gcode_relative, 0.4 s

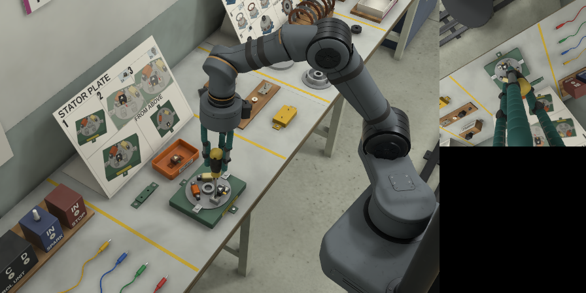R 500 127 205, -2 8 -100, -39 92 8, 38. Base. Camera -126 826 1274, 45 -51 -73, -74 -67 1

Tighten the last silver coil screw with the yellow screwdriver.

G91 G1 X-1.3 Y0.5 Z5.5 A-0.1 B-0.1 C0.9 S22.2
